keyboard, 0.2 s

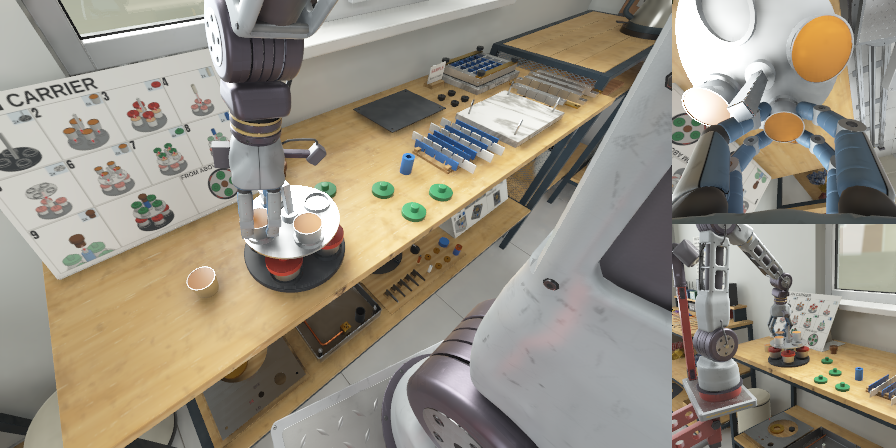R -123 338 316, -17 98 -4, 25 0 -97, 26, tips 19 -21 147, 18 21 146, -18 21 146, -18 -21 146. Base. Camera 462, 0 74 67, 100 0 0

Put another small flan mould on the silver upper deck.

> r1 index 0 2 0 middle 0 2 0 ring 0 -2 0
